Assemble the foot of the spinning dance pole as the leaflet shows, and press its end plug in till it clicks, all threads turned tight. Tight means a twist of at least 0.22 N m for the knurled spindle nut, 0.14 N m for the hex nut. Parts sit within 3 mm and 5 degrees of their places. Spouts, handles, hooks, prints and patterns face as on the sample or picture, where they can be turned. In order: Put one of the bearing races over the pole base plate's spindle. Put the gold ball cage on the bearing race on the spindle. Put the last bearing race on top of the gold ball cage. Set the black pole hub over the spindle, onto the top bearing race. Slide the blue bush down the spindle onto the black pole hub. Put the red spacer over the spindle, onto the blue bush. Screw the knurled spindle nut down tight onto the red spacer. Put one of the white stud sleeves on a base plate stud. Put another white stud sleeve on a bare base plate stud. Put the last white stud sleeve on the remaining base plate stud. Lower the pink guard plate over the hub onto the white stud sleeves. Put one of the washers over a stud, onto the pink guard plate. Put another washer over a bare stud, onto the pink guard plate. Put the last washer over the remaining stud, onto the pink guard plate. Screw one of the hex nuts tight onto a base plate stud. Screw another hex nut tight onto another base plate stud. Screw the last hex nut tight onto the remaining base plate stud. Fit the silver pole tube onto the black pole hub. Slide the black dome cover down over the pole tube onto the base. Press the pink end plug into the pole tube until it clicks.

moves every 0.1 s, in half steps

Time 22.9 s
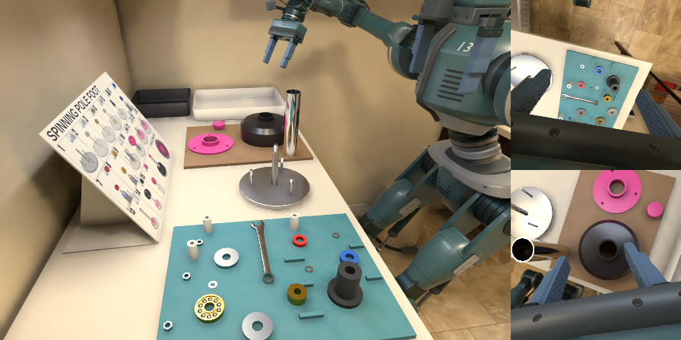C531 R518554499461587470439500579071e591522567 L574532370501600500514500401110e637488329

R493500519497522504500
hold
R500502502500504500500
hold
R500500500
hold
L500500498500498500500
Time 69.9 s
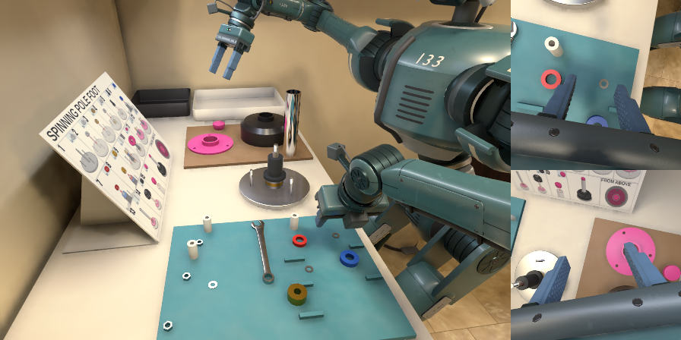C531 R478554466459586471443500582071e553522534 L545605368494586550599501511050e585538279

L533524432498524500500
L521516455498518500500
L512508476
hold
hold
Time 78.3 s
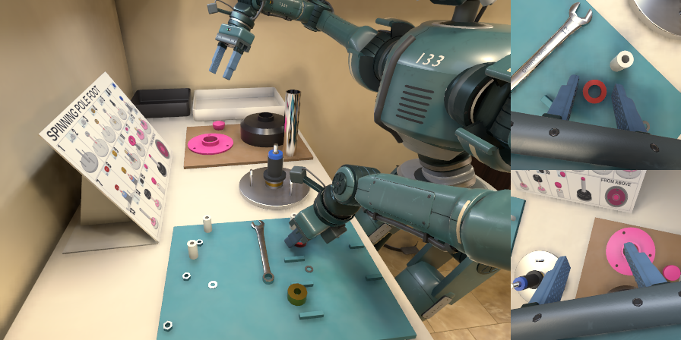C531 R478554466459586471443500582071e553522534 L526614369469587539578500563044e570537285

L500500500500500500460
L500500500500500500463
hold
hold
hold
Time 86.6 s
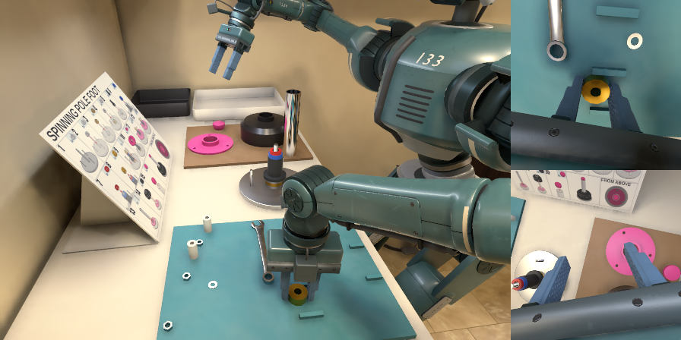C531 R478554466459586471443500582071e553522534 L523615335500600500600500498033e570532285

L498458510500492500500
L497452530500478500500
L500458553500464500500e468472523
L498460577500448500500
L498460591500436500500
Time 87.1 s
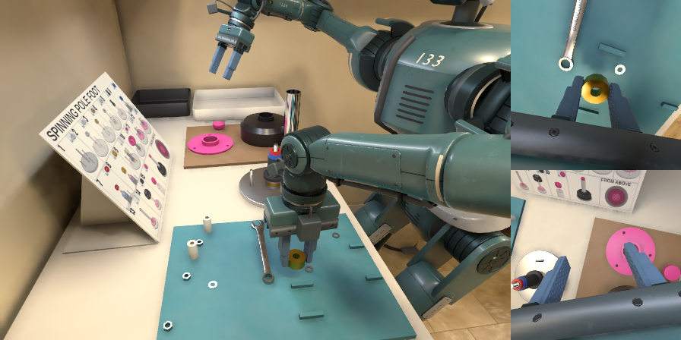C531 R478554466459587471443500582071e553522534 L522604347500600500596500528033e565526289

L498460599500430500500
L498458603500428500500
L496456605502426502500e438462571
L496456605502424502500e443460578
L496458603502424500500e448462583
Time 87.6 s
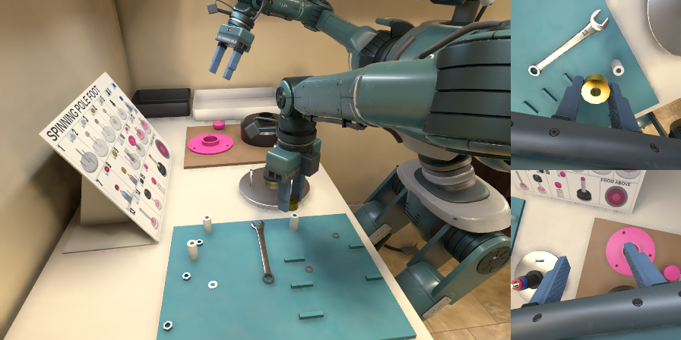C531 R478555466459587471443500582071e553522534 L521593374500600500559500581033e549517306

L498458603502426500500e456462586
L498456603502426500500e464460587
L497456605502426500500
L496458605502426500500
L496458603500426502500
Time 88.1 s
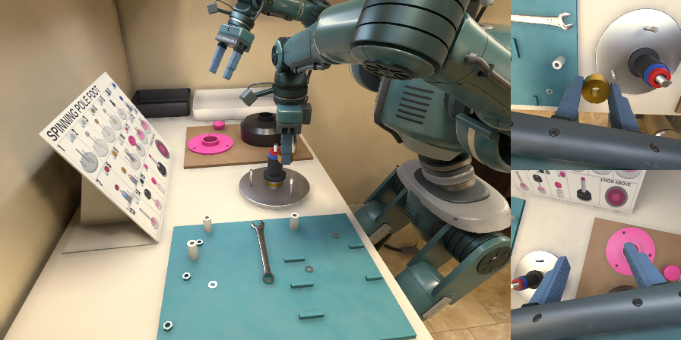C531 R478554466459587471443500582071e553522534 L520582401500600500497500600033e539508329

L496458599500428502500
L497462595500432500500
L497470581502442500500
L498484564502454500500
L498510538502470500500
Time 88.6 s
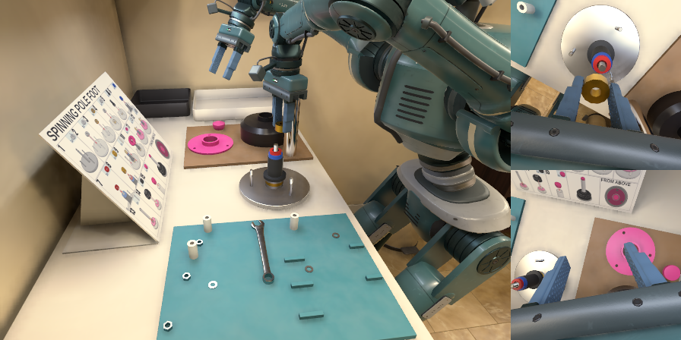C531 R478554466459586471443500582071e553522534 L519574422500600500448500585033e538502351

L499530518500486500500
L499526504500496500500
L500510502
hold
hold
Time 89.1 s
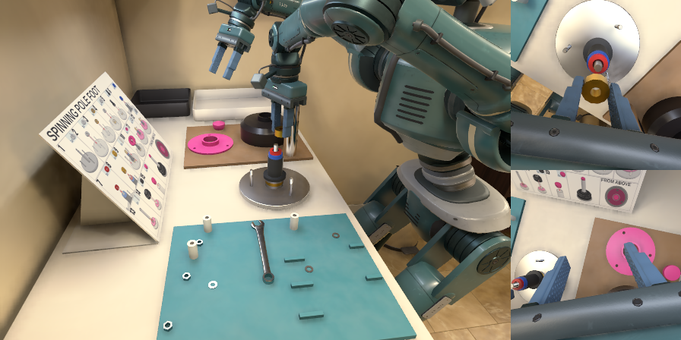C531 R478554466459586471443500582071e553522534 L519579424500600500445500583033e537503354

L491512494
L483522489
L483528489
L489524492
L495518495
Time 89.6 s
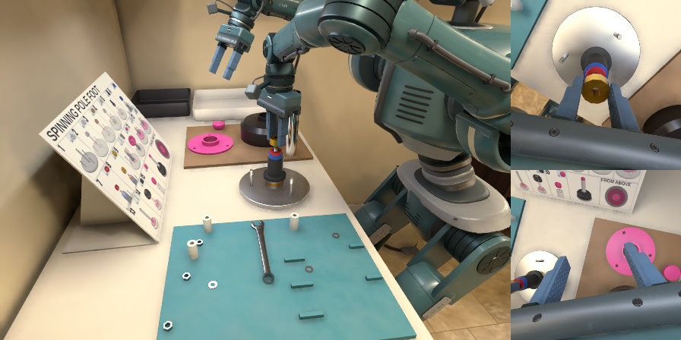C531 R478554466459586471443500582071e553522534 L516584422500600500445500583033e536506353

L498514498
L500512500
L500510500
hold
hold
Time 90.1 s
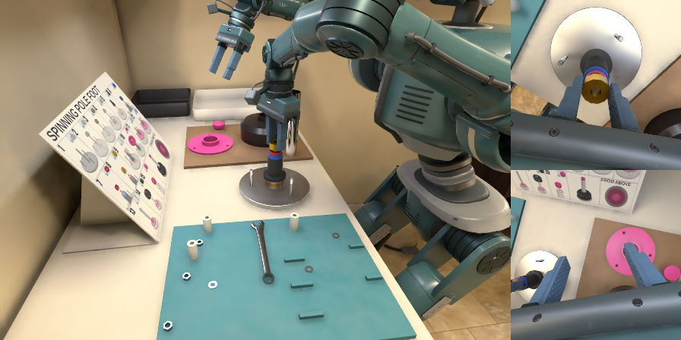C531 R478554466459586471443500582071e553522534 L516587421500600500445500583033e535508353

L500500502500548502500
L500500502500596500500
L500500502500620500500
L500500502500622500500
L500500502498622500500e491524494
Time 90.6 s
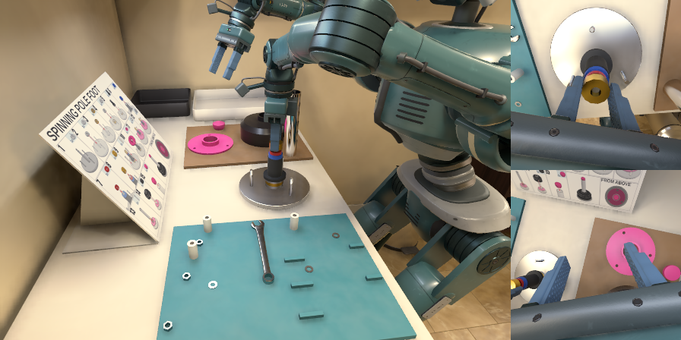C531 R478554466459586471443500582071e553522534 L516587421500600500528500596033e533513351

L500500502498622500500
L500500502498622500500
L500500502498622500500
L500500502498622500500
L500500502498622500500
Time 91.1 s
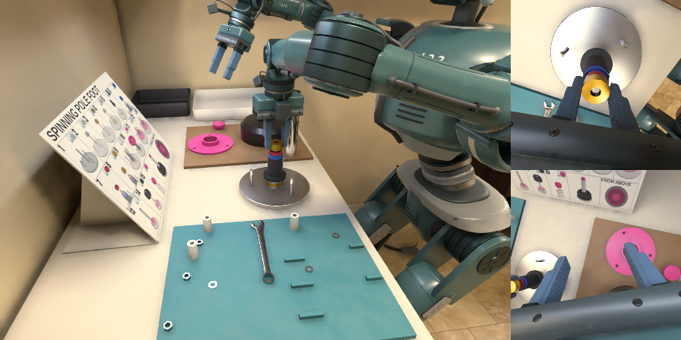C531 R478554465459586471443500582071e553522534 L516587421500600500598500520033e531519349

L500500502498622500500e496514499
L500500502498622500500
L500498502500620500500
L499498504500620500500
L499498504498622500500
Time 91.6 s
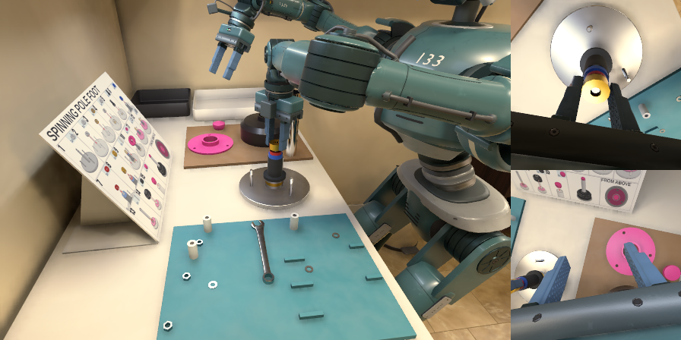C531 R478554465459587471443500582071e553522534 L516587421499600500564501423033e530524349

L500498502498622500500
L500498502498622500500
L500498502498622500500
L499498504498622500500
L499498504496622499500
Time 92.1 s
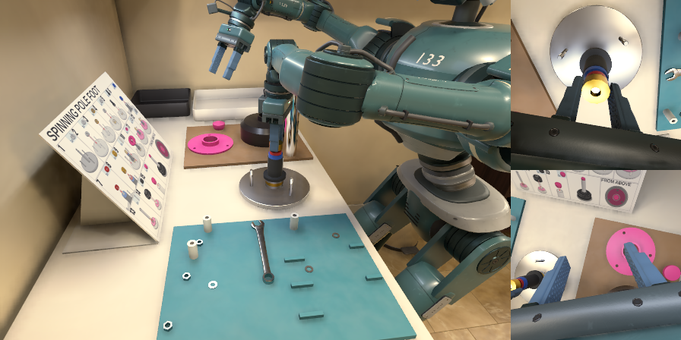C531 R478554465459587471443500582071e553522534 L516587421500600501461501408033e529528347

L499498504496622499500
L499498504498614502500
L499498504500574502500
L499498504500522502510
L499498504500460502507e502488502
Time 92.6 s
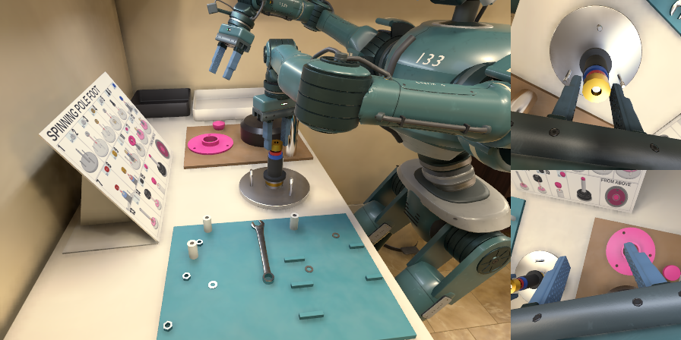C531 R478554466459586471443500582071e553522534 L516587421500600500416500446042e529530348

L500500502500410502500
L500502500502386500500
L500500500502382500500
L500500500502382500500
L500500500500382500500e504480503
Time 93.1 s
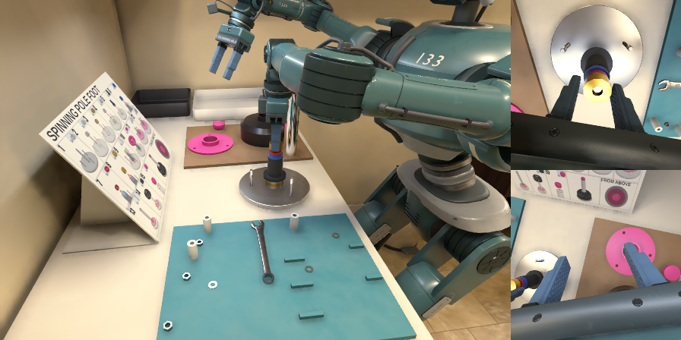C531 R478554466459586471443500582071e553522534 L516587422500600500500500400040e529527348

L500500500500382500500
L500500500502382500500
L500500500502382500500
L500500500502382500500
L500500500500380500500
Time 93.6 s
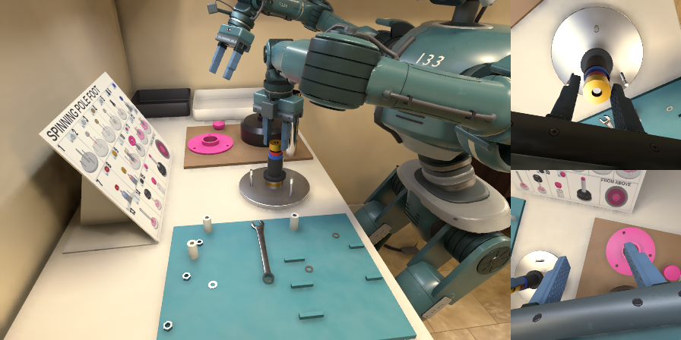C531 R478554466459586471443500582071e553522534 L516587422500600500587500451040e530523349

L500500500500382500500
L500500500502382500500
L500500500502382502500e506476503
L500500498500382500500
L500500500500382500500
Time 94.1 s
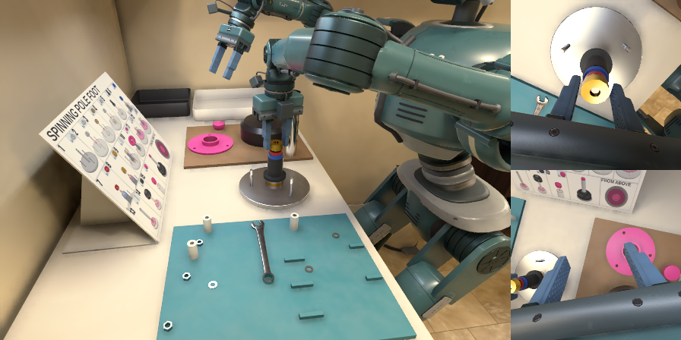C531 R478554466459586471443500582071e553522534 L516587422500600500591500542040e531518350

L500502500502382500500
L500500500502382502500e509472507
L500500498500382500500
L500500500500382500500
L500500500502380500500
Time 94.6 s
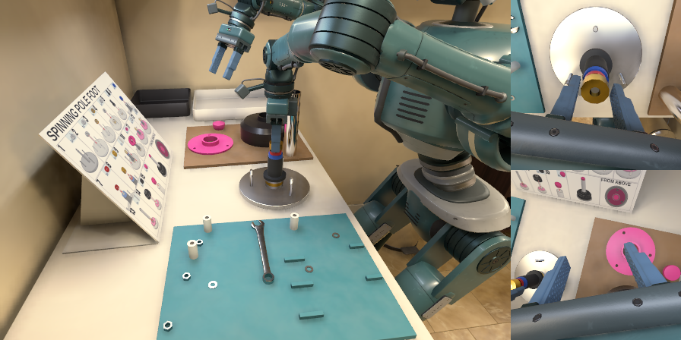C531 R478555466459586471443500582071e553522534 L516587422500600500497500600040e533512352

L500500500502382502500
L500500498500382502500
L500500500500382500500e516468517
L500500500502380500500
L500500500502388500500
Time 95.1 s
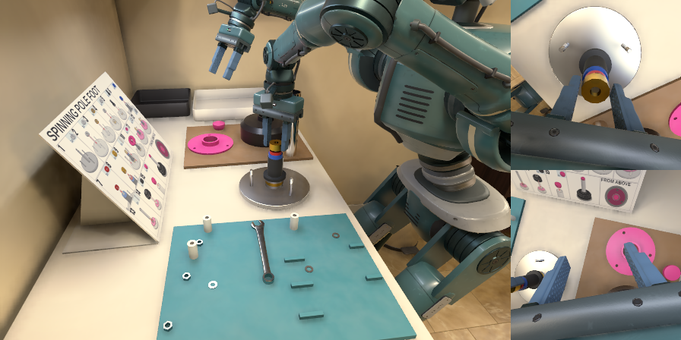C531 R478555466459586471443500582071e553522534 L516587422499600500411499546040e536505355

L500500500500430500500
L498500500500472500500
hold
hold
L500498498500548500460
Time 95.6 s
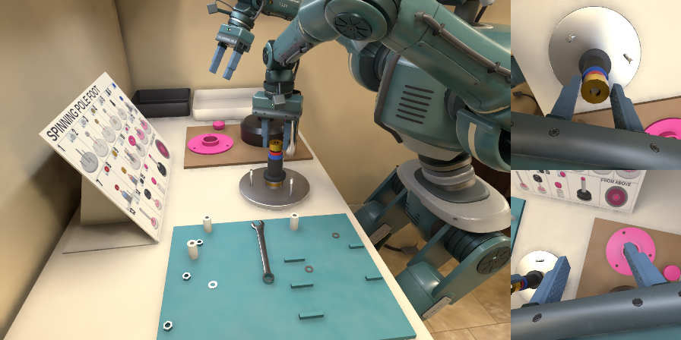C531 R478554466459586471443500582071e553522534 L516587422499600500404499529040e538502356

L500498498498594500500
L498498498498616500500
L498498500498618498500
L498498500498618498500
L498498500498618500500
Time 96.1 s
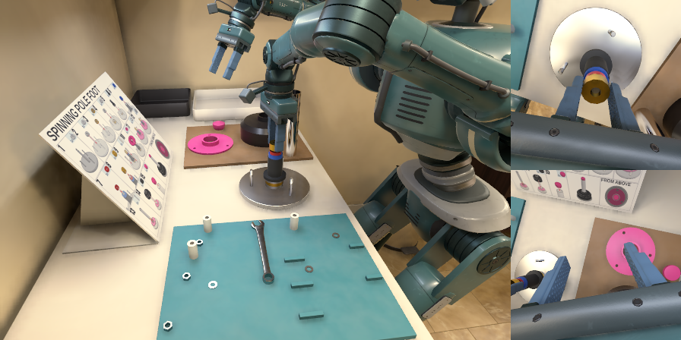C531 R478554466459586471443500582071e553522534 L516587421500600500465500594033e534510352

L498498500498618500500
L498498500498618500500
L498498500498618500500
L498498498498616500500
L498498498496616499500
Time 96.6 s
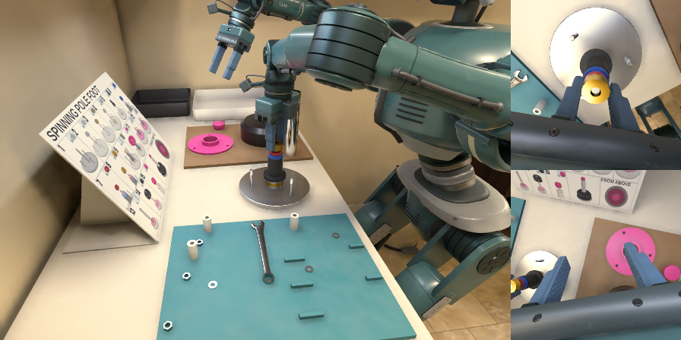C531 R478554466459586471443500582071e553522534 L516587421500600501572499570033e531517349

L498498498496618499500
L498498498498618502500e496512499
L498498498498618502500
L498498498498618502500
L496496497498618502500
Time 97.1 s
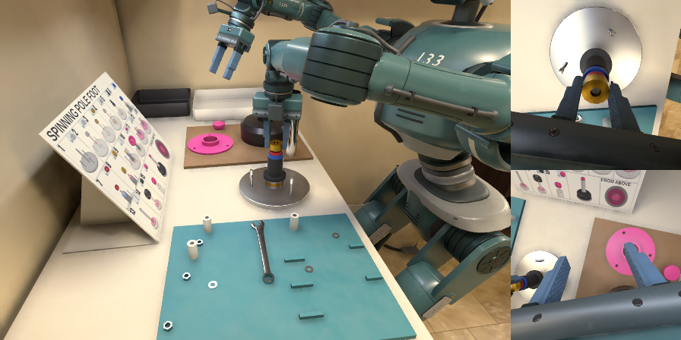C531 R478554466459586471443500582071e553522534 L516587421501600501596500472033e530522349

L496496497498618502500
L496496499498618502500
L496496499498618502500
L496496499498618502500
L496496499498618502500
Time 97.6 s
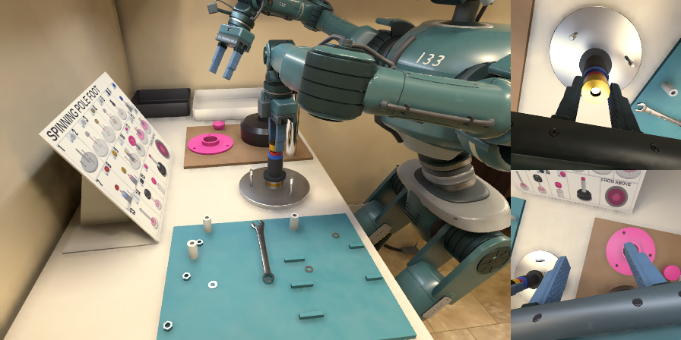C531 R478554466459586471443500582071e553522534 L516588421500600500524500403033e529527348

L496496499498616502500
L496496499498618502500
L496496499498618502500
L496496501498618502500
L496496501498610502500
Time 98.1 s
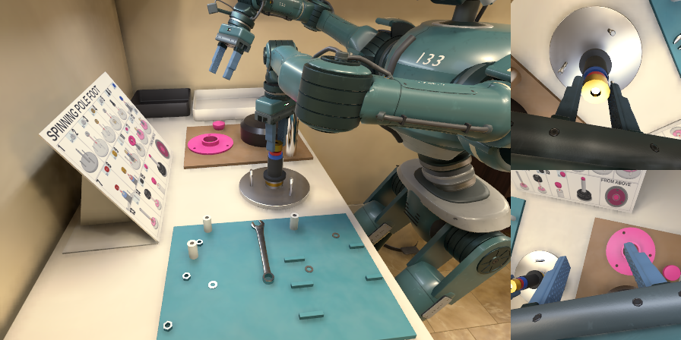C531 R478554465459586471443500582071e553522534 L516588421501600501428501431033e529530347

L496496501498570502500
L496496501500520502510
L496496501500458502506e502486500
L500498500500410502500
L502500500500386500500
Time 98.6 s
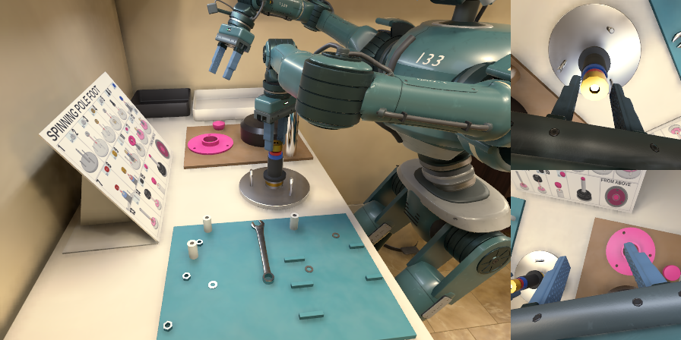C531 R478554466459586471443500582071e553522534 L516587421499600500444500417039e529529348

L502502500500382500500
L500500500500382500500
L500500500502382500500e504480503
L500500500502382500500
L500500500502382500500
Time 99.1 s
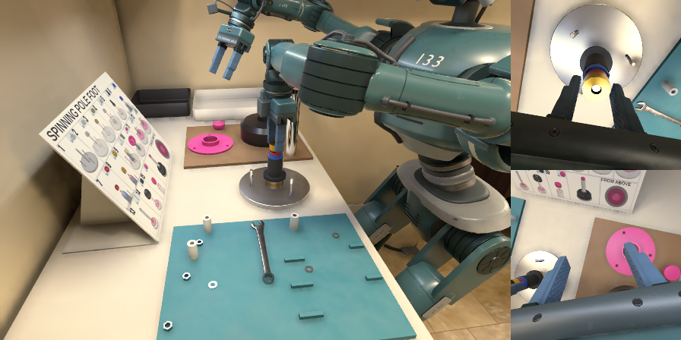C531 R478554466459586471443500582071e553522534 L516587421500600500544500410039e529525348

L500500500502382500500
L500500500500382500500
L500500500500382500500
L502500500502382500500
L502500500502382500500
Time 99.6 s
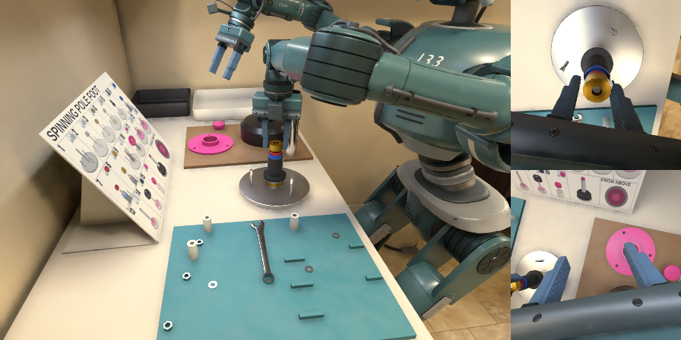C531 R478554466459586471443500582071e553522534 L516587421500600500600500494039e530522349

L500500500502382500500
L500500500500382500500e507474507
L500500500500382500500
L500500500500382502500
L500500500502382502500
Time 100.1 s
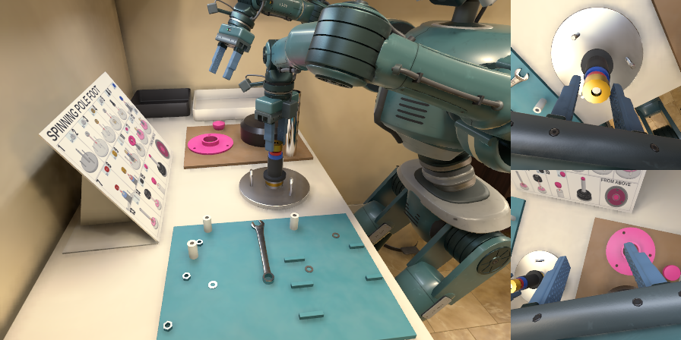C531 R478554466459586471443500582071e553522534 L516587421500600500554500584039e532516350

L500500500502382500500
L498500500502382500500
L500500500500382500500
L500500498500382500500
L500500500500382500500
